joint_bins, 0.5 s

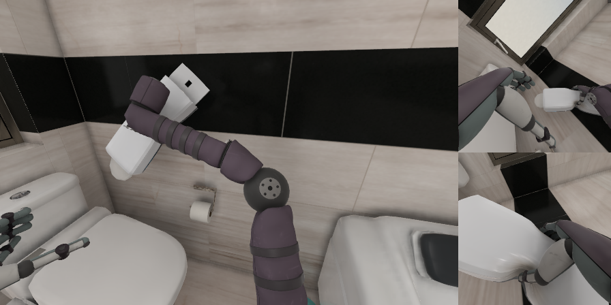R joints 20 29 63 69 -99 57 18, 752 -265 1069, 54 -49 -68, 84 31 44, 94, tips 17 1 141, 21 110 139, 4 109 140, -13 108 135, -28 112 118. L joints -41 -32 4 137 66 -28 1, 418 40 982, 58 -81 -4, -80 -57 -20, 114, tips 15 24 137, 21 -109 141, 4 -109 141, -13 -110 136, -28 -111 118. Torso joints 152. Head -39 24. Camera 44 -58 1232, 71 -57 -41, -63 -78 0

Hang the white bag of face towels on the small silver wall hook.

124 129 127 122 126 125 131 176 128 128 128 128 128 128 128 128 128 128 128 128 128 128 128 128 128 128 128 128 128 128 255 128 128 128 128 128 128 128 128 128 128 128 128 128 128 128 128 128 128
